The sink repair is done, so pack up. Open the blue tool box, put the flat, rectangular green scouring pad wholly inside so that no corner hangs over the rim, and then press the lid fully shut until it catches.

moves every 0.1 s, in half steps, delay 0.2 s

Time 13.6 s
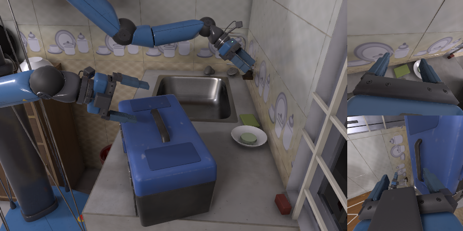C531 R474585414589537525464593490094e345577416 L569595503573556461456495410080e449561508

Re509532497 L500534500e499538498
Re510534498 L500538500e500540500
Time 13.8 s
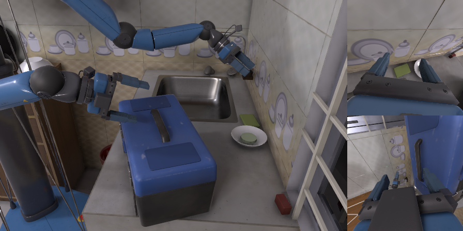C531 R475585414589537525464593490094e346579416 L569598503573556461456495410080e448565508

Re512534498 L500540500e500542500
Re512534498 L500540500e497542499
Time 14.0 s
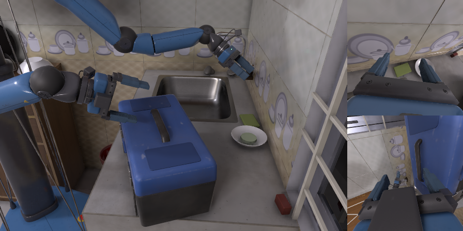C531 R475585414589537525464593490094e346583416 L570602503573556461456495410080e448569508

Re514534497 L500542500e497542499
Re514534497 L498542501e497542499
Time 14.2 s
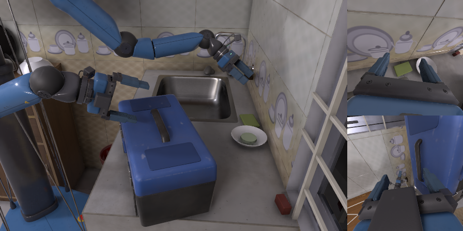C531 R474585414589537525464593490094e348587415 L570607503573556461456495410080e449573508

Re514532497 L498542501e498542501
Re516532496 L500540500e500540500
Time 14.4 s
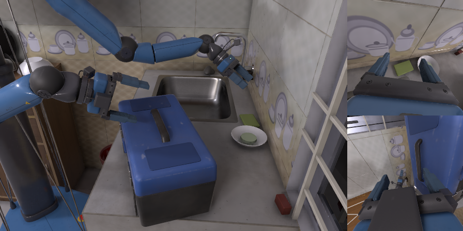C531 R474585414589537525464593490094e349591415 L569612503573556461456495410080e449578508

Re516532496 L500538500e500542500
Re516532496 L500534500e500542500
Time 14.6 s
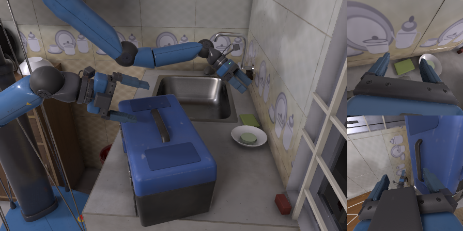C531 R474585414589537525464593490094e350595415 L569617503573556461456495410080e448582508

R500500500e516528496 L500532500e500538500
Re514522497 L500530500e500532500
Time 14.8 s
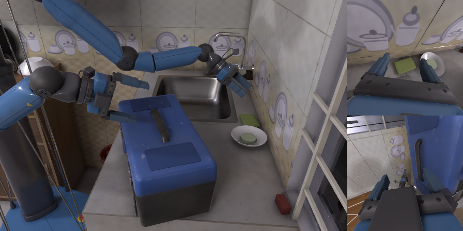C531 R474585414589537525464593490094e352598414 L569621503573556461456495410080e448587508

Re510518498 L500526500e499526498
Re510514498 L498520501e497522499
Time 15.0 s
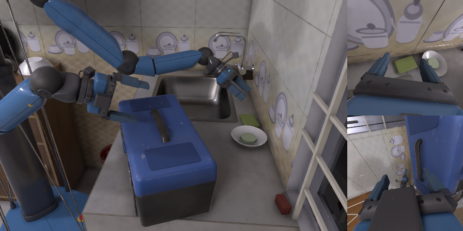C531 R474585414589537525464593490094e354602414 L570624503573556461456495410080e449591508

R500500500 L498516501e497516499
L500512500e500510500
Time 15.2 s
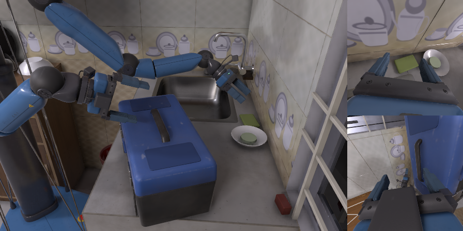C531 R475585414589537525464593490094e355604414 L570627503573556461456495410080e449594508

L500506500
hold
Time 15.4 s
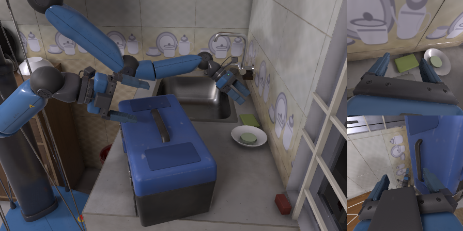C531 R475585414589537525464593490094e356605414 L569629503573556461456495410080e448596508

hold
L505520496
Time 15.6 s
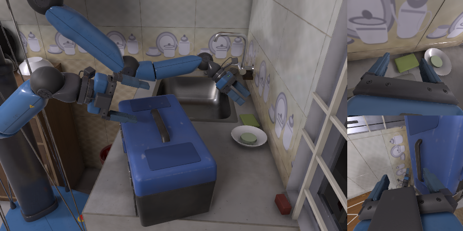C531 R475585414589537525464593490094e356606413 L570629503573556461456495410080e449597508

L514540493
L518548491500498500500
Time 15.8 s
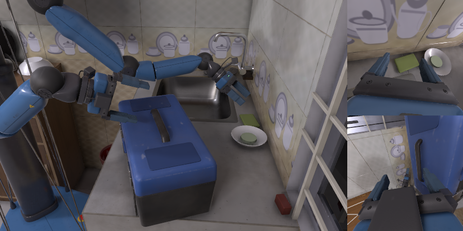C531 R475585414589537525464593490094e356605413 L570630503573556461456495410080e449597508

L518548491
L518548491
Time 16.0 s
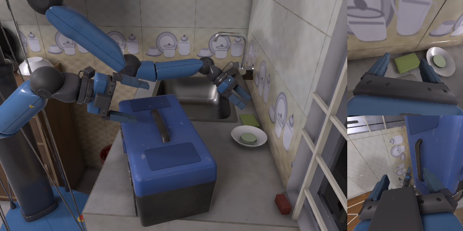C531 R474585414589537525464593490094e356606413 L572635502573556461456495410080e450595508

L516544492
L509536495
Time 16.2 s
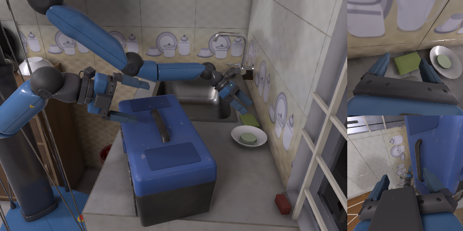C531 R475585414589537525464593490094e356606414 L574640501573556461457495410080e453593508

L502528499
L500520500
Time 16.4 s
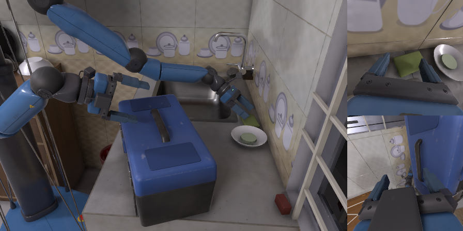C531 R475585414589537525464593490094e356606414 L575644500573556461457495410080e457589508

L497516499500500500480
L495512491
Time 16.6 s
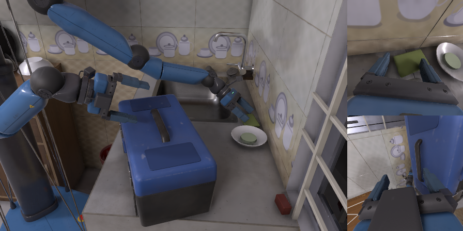C531 R475585414589537525464593490094e356606414 L575648500573556461457495410080e459586508

L489512483503500501460
L487512477
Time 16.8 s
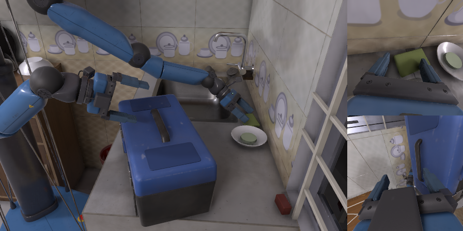C531 R474585414589537525464593490094e356606414 L575648500574555461457495410080e460584509

L486512473499502503460
L486510473499502503490
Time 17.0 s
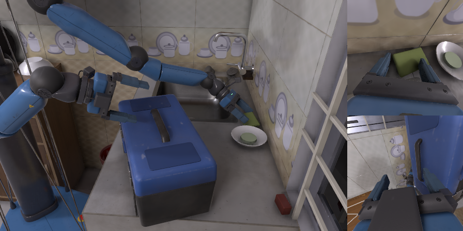C531 R474585414589537525464593490094e356606414 L575648499574555462457496410076e458587508

L487510475501500502490
L488510479501500502490
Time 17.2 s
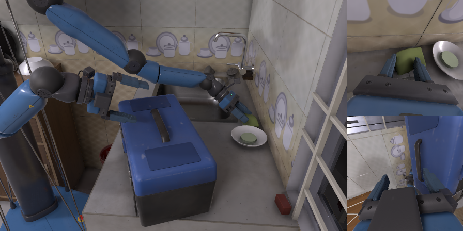C531 R474585414589537525464593490094e356606414 L574648496574555462457495410047e456590506

L488510479501502502490
L492512484501502502490
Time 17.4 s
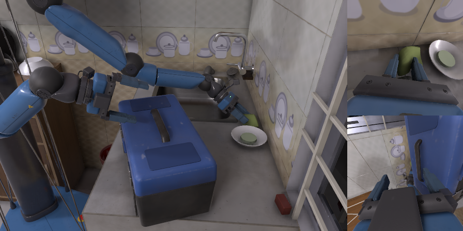C531 R474585414589537525464593490094e356606413 L572648493574555462457495410036e454592505

L495508491501500502490
L495496498501500504490
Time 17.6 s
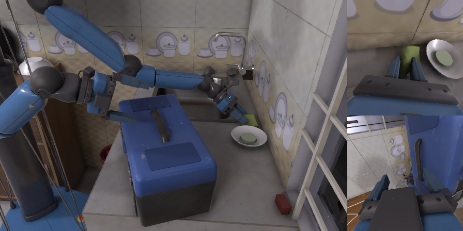C531 R474585414589537525464593490094e356606414 L571648492574555461457495410029e452594504

L494482502501500504490
L491462512501500502490
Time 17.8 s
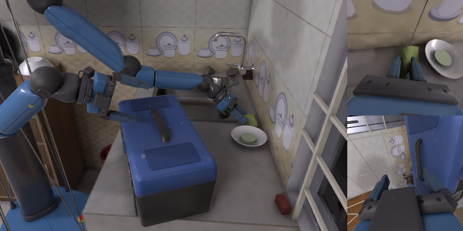C531 R474585414589537525464593490094e356606414 L571648491574555461457495410026e451595504

L486450520500500500490
L488464515500500500491
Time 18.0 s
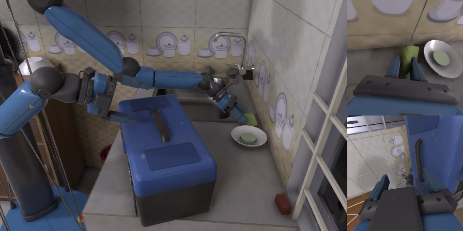C531 R475585414589537525464593490094e356606414 L570646491573556462457495410029e450596503

L495486504500500500491
L500498500500500500491
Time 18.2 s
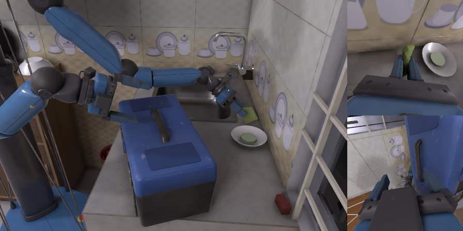C531 R475585414589537525464593490094e356606413 L569641493573556462457495410017e447598504

L502502499500500500495
L500502500500500500495
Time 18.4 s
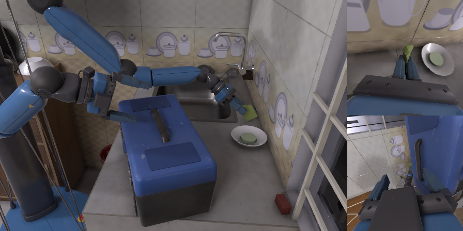C531 R474585414589537525464593490094e356606414 L568639494573556462457495410010e447599504

hold
hold
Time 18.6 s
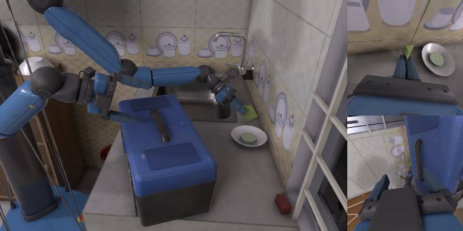C531 R475585414589537525464593490094e356606414 L569640494573556462457495410008e447599504

hold
hold
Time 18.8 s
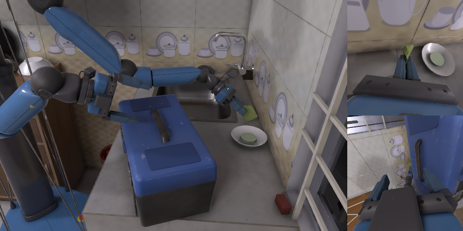C531 R475585414589537525464593490094e356606414 L569640494573556462457495410008e447599504

hold
L500496500
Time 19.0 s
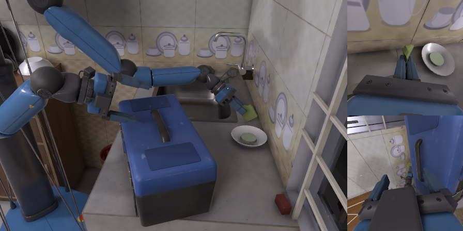C531 R475585414589537525464593490094e356606414 L568639494573556462457495410008e447599504

R498502501e494492502 L500488500e500488500
Re490484502 L500478500e500478500
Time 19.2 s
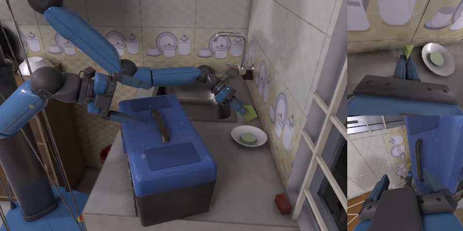C531 R475585414589537525464593490094e356606414 L569640494573556462457495410008e447599504

Re488480502 L500472500e500472500
Re486476503 L498468501e500468500
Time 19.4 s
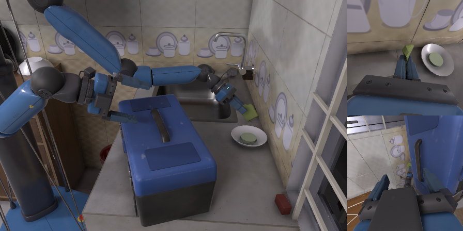C531 R475585414589537525464593490094e356605414 L569638494573556462457495410008e447598504

R500500500e486472503 L500464500e500464500
Re486470503 L500462500e500462500
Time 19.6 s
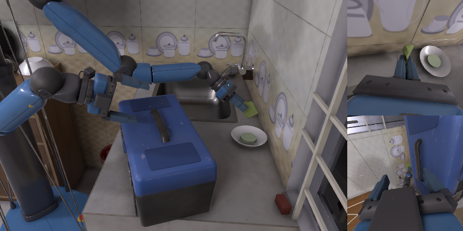C531 R474585414589537525464593490094e354603414 L569635494573556462457495410008e447595504

Re484470504 L499462498e500462500
Re486468503 L499462498e500462500
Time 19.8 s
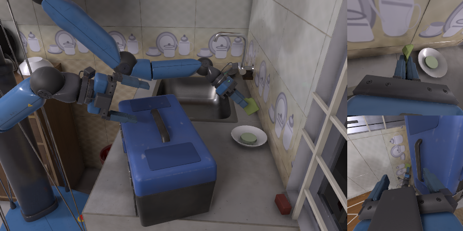C531 R475585414589537525464593490094e353600414 L569630494573556462457495410008e447591504

Re488472502 L498466501e500464500
R498500501e490476502 L498470501e500470500
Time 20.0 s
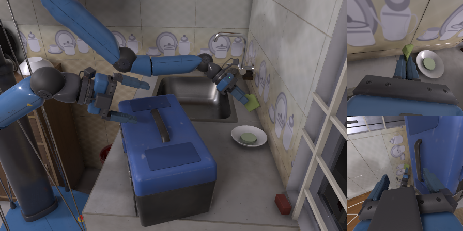C531 R475585414589537525464593490094e351597415 L569626494573556462457495410008e447587504

R500498500e492480501 L500476500e500476500
Re496486501 L500482500e500484500
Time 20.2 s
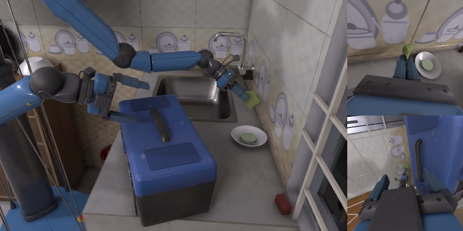C531 R475585414589537525464593490094e350593415 L569622494573556462457495410008e447583504

Le500492500
hold
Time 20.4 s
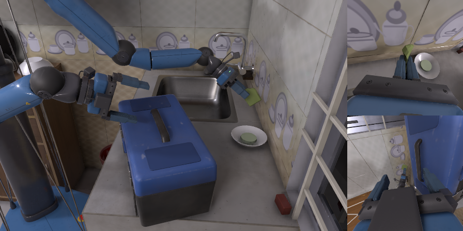C531 R475585414589537525464593490094e349591415 L569620494573556462457495410008e447580504

hold
hold
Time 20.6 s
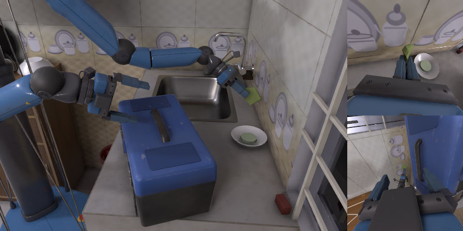C531 R475585414589537525464593490094e349590415 L569620494573556462457495410008e447579504

R493498498 L494494500501502497500
R468502493499500503500 L463480505504504492500
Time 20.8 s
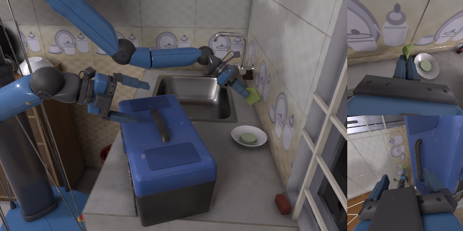C531 R475585414589537525464593490094e349590415 L569620494573556462457495410008e447579504

R440510488498500507500 L427466509504504488500
R431524485497498510500 L404456511506504487500
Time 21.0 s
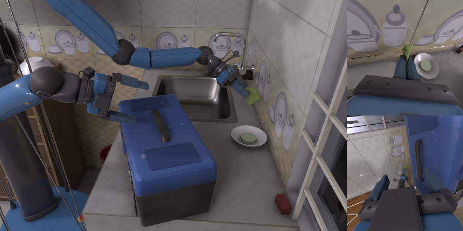C531 R473585414589538525464593490094e348590415 L567619494574555461456496410008e446579504

R433540486497498510500 L398454511507504491500
R452560492497500510500 L397460509509506495500
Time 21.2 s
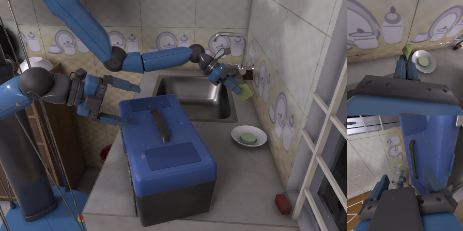C531 R466587412588541525461591489094e344592415 L558615495576553461455500411008e438586504

R475574496497500510500 L398468507508506497500
R496580499497500510500 L398474507508504499500
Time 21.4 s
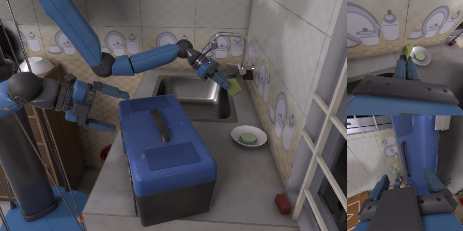C531 R459592410586544525458590488094e338595416 L547610496577552462453504412008e427592503

R505574502496500508500 L398476505507504502500
R505550502 L395478504508504505500
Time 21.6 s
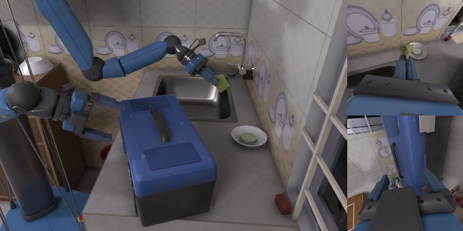C531 R457598410585547524455588487094e335596417 L538607497577552462452507413008e418595502

R503522501 L392480501509502507500
R500506500 L389484500508502510500
